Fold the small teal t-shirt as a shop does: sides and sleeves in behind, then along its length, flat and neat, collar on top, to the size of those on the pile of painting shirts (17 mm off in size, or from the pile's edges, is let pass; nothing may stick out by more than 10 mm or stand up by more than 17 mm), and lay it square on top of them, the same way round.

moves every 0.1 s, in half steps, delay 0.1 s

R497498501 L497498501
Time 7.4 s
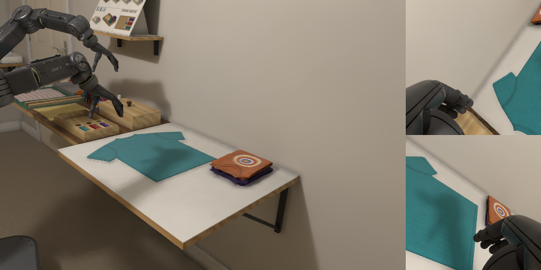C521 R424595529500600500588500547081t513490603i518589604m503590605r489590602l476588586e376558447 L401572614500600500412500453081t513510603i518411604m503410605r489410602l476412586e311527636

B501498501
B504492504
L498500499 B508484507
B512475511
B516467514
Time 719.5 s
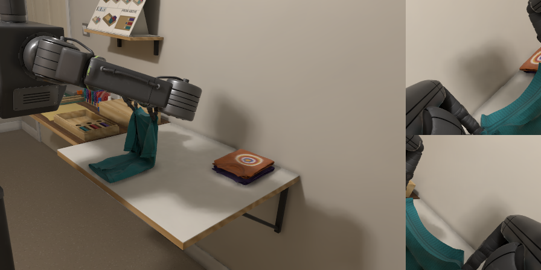C521 R465601552504593536547467582000t513529605i514542605m505538553r491536547l482536543e492557453 L440601577535594505420533450000t513468605i514456606m505462553r491464547l482465543e337574594

R490500503492498503500 L495500496495500507500
R490500505492498503500 L496500494495500509500
R488500504492498505500 L496500494495500509500
R488500504490500505500 L496500494494502511500
R486500503489500507500 L496500494494502511500
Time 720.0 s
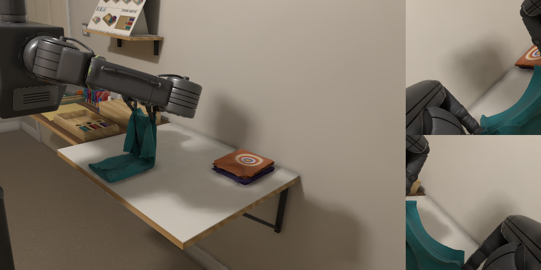C521 R463601553501595531547472584000t513529605i514542605m505538553r491536547l482536543e493556456 L440601576530595502418527449000t513468605i514456606m505462553r491464547l482465543e338573595

R486500503489498507500e503484520 L496500494494502511500
R486500503489498507500 L496502494494502511500
R487502501489498507500 L496502494494502511500
R487502501490498505500 L496502494494502511500
R486502503490498505500 L496502494494502511500
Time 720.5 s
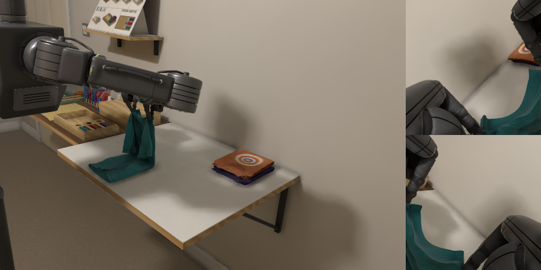C521 R461602553497597524547481586000t513529605i514542605m505538553r491536547l482536543e493554460 L439602575523597498416519449000t513468605i514456606m505462553r491464547l482465543e340572595

R486502503490498505500 L494502493494500511500
R487502501489500507500 L494502493494500511500
R487502501490500505500 L494502493494502511500
R489502502492500505500 L496502494495502509500
R489502502492498505500 L496502494495502509500
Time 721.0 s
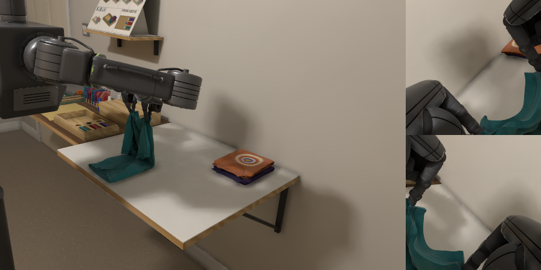C521 R458602554493598516547489587000t513529605i514542605m505538553r491536547l482536543e493553463 L438602574516598494415511449000t513468605i514456606m505462553r491464547l482465543e341571596

R489502500492498505500 L498502495495500507500
R489502500492498503500 L496502494495500507500
L498502495498500506500
R492500499495500502500 L497502497498500506500
L497500497
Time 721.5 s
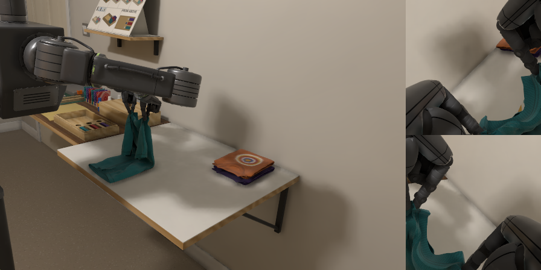C521 R456603554490599511547495588000t513529605i514542605m505538553r491536547l482536543e492553466 L437603573512599491414505450000t513468605i514456606m505462553r491464547l482465543e343570596

R496500499
hold
hold
hold
hold
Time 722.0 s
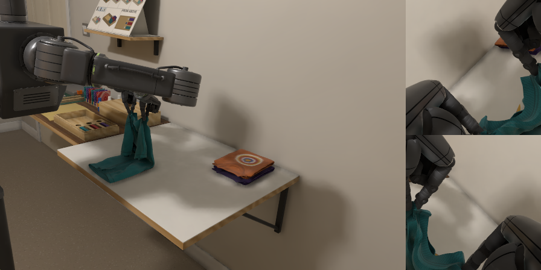C521 R456603554489599510547496588000t513529605i514542605m505538553r491536547l482536543e492552466 L437603573510599490414504449000t513468605i514456606m505462553r491464547l482465543e343570596

hold
hold
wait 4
R496500499 L497502497
R493504497 L494504493501502498500
R489506496503498499500 L493508491
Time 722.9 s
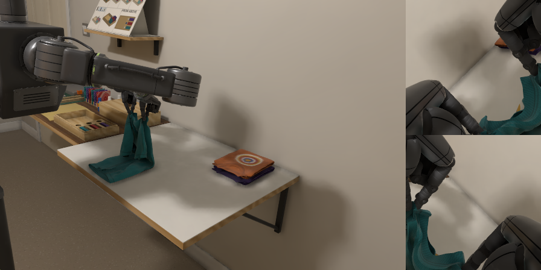C521 R456603554489599510547496588000t513529605i514542605m505538553r491536547l482536543e492552466 L437603573510599490414504450000t513468605i514456606m505462553r491464547l482465543e343570596

R486508492 L492510488501502496500
R484510492505498498500 L490512488
R482512491 L488512487501502496500e490502498
R482514491505498498500 L487514484501502496500
R480516490 L487514484502502494500
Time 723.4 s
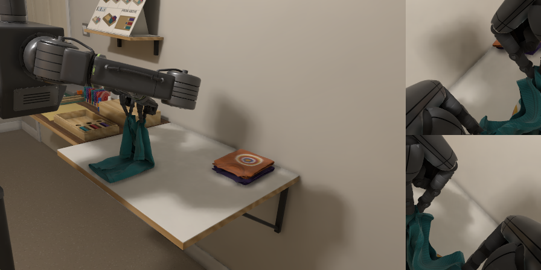C521 R453605553490599512546494589000t513529605i514542605m505538553r491536547l482536543e492554466 L435606571512599491413506451000t513468605i514456606m505462553r491464547l482465543e341571596

R481516488505498498500 L486516482
R482516487505498498500 L486516482504502495500
R482516487505498498500 L486516482504502495500
R482518485505498498500 L485516484504502495500
R482518485506498496500 L487518484502502494500
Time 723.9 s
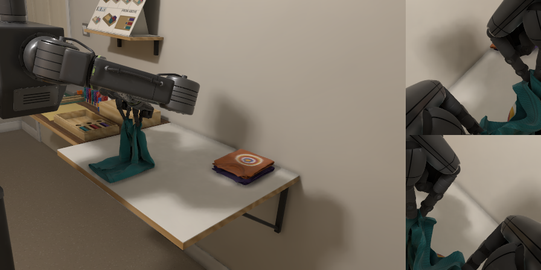C521 R450609551492599515545491589000t513529605i514542605m505538553r491536547l482536543e491558466 L433609568515599493413510452000t513468605i514456606m505462553r491464547l482465543e339573595

R484518485508498497500 L487518484503502493500
R484518485508500497500e496516494 L487518484
R486516486508500497500 L487516484505500493500
R488516487 L489514485
R490514488505498498500 L490512488504500495500
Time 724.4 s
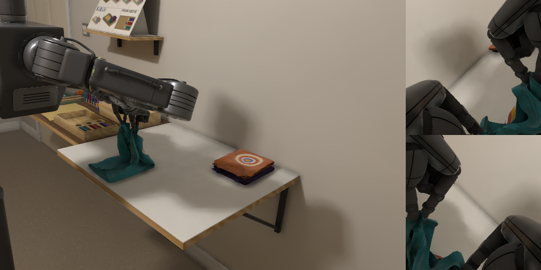C521 R447612549494598519544485589000t513529605i514542605m505538553r491536547l482536543e491561464 L431612565519598494413514453000t513468605i514456606m505462553r491464547l482465543e335576593

R492512488 L492510488502502494500
R493510489505498498500 L493510491
R495506492503500499500 L494506493
hold
hold
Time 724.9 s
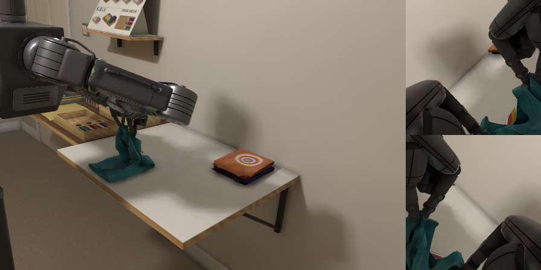C521 R446615547495598522543483589000t513529605i514542605m505538553r491536547l482536543e490564462 L430614564522598496413517454000t513468605i514456606m505462553r491464547l482465543e333577592

hold
R498498499
hold
R497500497503500499500 L498502495503500499500
R497504492 L497504492503500497500
R494508487505500498500 L493508489504500495500
R493510485508500497500 L492510486503500493500
R492512482508500495500 L491512484504500491500
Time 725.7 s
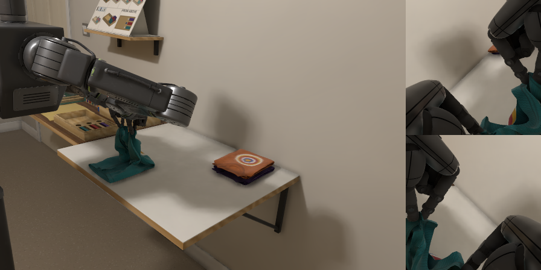C521 R445615546495597523543481588000t513529605i514542605m505538553r491536547l482536543e490565462 L429615563523597497413519454000t513468605i514456606m505462553r491464547l482465543e333578591

R493514480510500495500 L490514481504500489500
R491518479510500495500 L490514481506500489500
R491518478510500495500 L489516479506500489500
R490518477511500493500 L489518479506500489500
R490518477513500494500 L487518478507500488500
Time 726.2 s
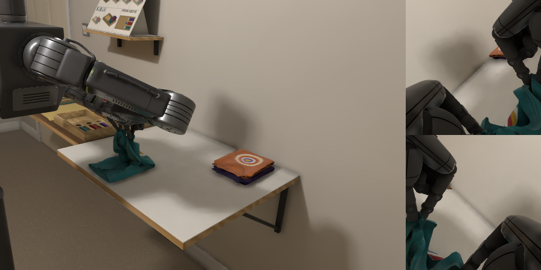C521 R444618543498596529542475587000t513529605i514542605m505538553r491536547l482536543e489568458 L428618560529596500415526455000t513468605i514456606m505462553r491464547l482465543e330582589

R488520476513500494500 L487520478507500488500
R488520476513500494500e491520479 L484520479507500488500
R488520476513500494500 L486520480506500489500
R489520479511500493500 L486520482506500489500e484512485
R489520479510500495500 L486520482506500489500
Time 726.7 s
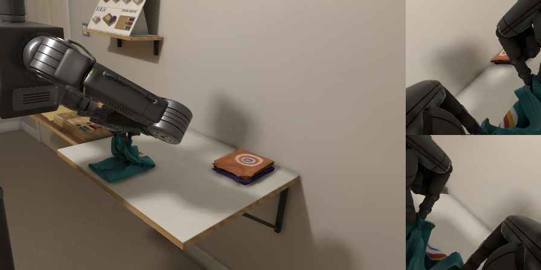C521 R442622539502593537541466584000t513529605i514542605m505538553r491536547l482536543e487573453 L426622556536593504417534456000t513468605i514456606m505462553r491464547l482465543e326586585

R488518481510500495500 L485518484506500489500
R490516481510500495500 L485516484504500489500
R489514483508500495500 L486514486504500491500
R491512484508500497500 L488512487503500493500
R492510486 L491510490502500494500
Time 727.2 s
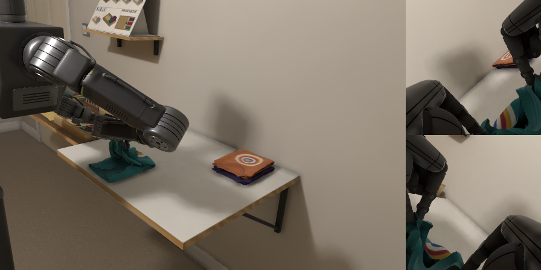C521 R441625536505590543540459582000t513529605i514542605m505538553r491536547l482536543e485577450 L423625553543590507420541457000t513468605i514456606m505462553r491464547l482465543e322588582

R495508492504500500500 L494506493
R498504495503500499500
hold
hold
hold
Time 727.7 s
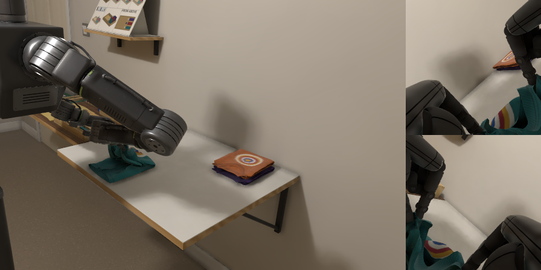C521 R440627534506589545539456581000t513529605i514542605m505538553r491536547l482536543e484578448 L422627552545589508421544458000t513468605i514456606m505462553r491464547l482465543e321589580

R498502495 L495502496503500499500
R497504492503500499500 L493504495503500497500
R496506488505500498500 L489508496504498495500
R495508485506500496500 L487510495503498493500
R494512483508502497500 L483512494503498493500
R494512481508502497500 L481514493505498491500
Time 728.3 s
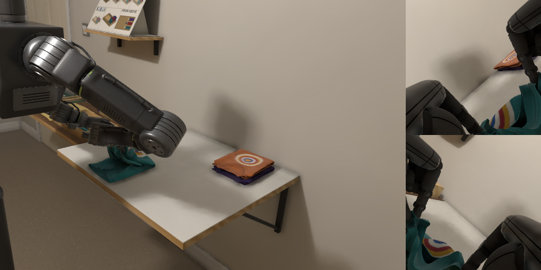C521 R440628533507588547539454580000t513529605i514542605m505538553r491536547l482536543e483579447 L421628552546588509422546458000t513468605i514456606m505462553r491464547l482465543e319589579

R495514479510502495500 L479514492505498491500
R496516477510502495500 L479516492505498491500
R494516476510502495500e483518472 L480516490505498491500
R494518476508502495500e482522470 L480518490506498489500
R494518476508502495500e478522468 L478518490506498489500
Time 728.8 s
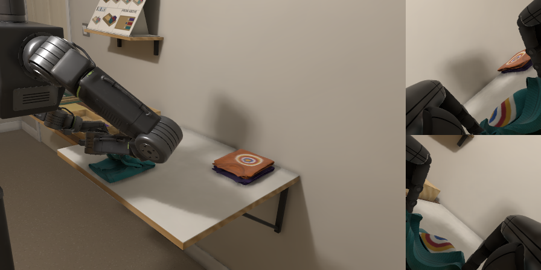C521 R439630530510585552539448576000t513529605i514542605m505538553r491536547l482536543e481582443 L418630551551585513425551458000t513468605i514456606m505462553r491464547l482465543e316590576

R491518478510502495500e479522471 L478518490506498489500
R493516478510502495500e479520471 L480516490505498491500
R493518478510502495500e480518473 L480516490505498491500
R493516480508502495500e482514478 L482514491505500493500
R494514483508500497500e485512484 L484514492503500493500
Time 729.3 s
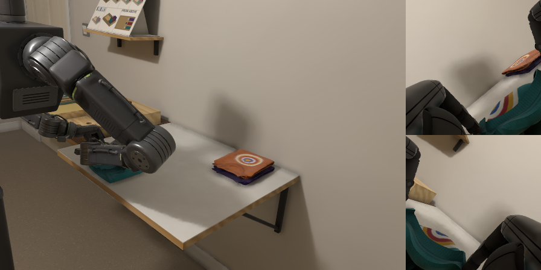C521 R438634526514581557538443573000t513529605i514542605m505538553r491536547l482536543e477586437 L414634549556581517429558459000t513468605i514456606m505462553r491464547l482465543e312592573

R493512485506500496500e487510484 L486512492503500493500
R494510487505500498500e487510484 L489510494
L493506497
hold
hold
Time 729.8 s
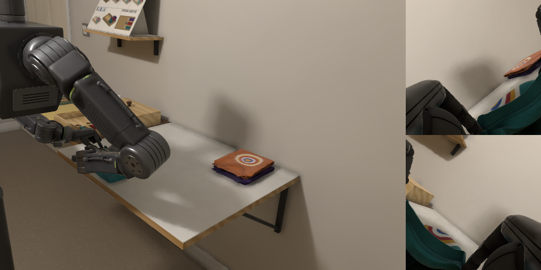C521 R437636523516578560537439570000t513529605i514542605m505538553r491536547l482536543e474588434 L412636548560578518432561461000t513468605i514456606m505462553r491464547l482465543e311592572

hold
R497500497 L497500497503500499500
R496502494503500499500 L494502493
R495504492 L492504493503500497500
R493506489505500498500e487508489 L491506490501500496500
R492508488e483512483 L491508490502500494500
